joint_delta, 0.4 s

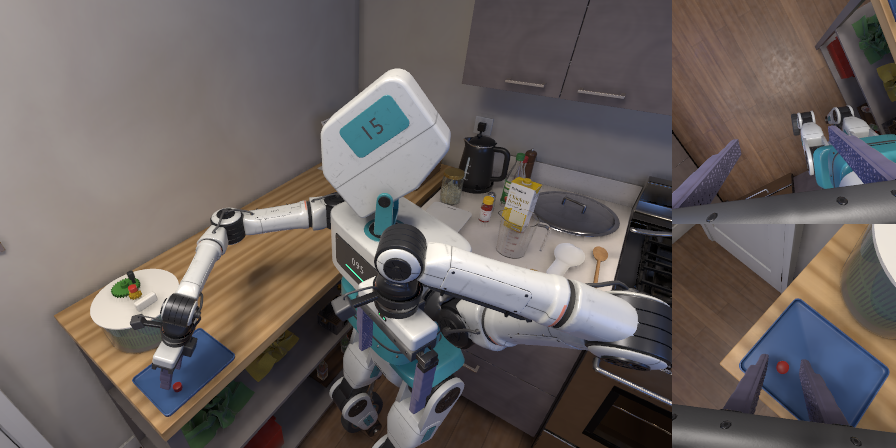R joints 91 23 -92 78 -109 89 93, 602 -166 66, 27 -21 -94, -62 -79 0, 46. L joints 1 130 43 116 -34 101 -132, 265 262 341, 0 0 -100, 0 -100 0, 128. Torso joints 371. Base. Camera 536 549 919, -42 -70 -57, -85 53 -2

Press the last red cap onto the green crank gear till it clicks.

R465499484495475466506500 B500500500
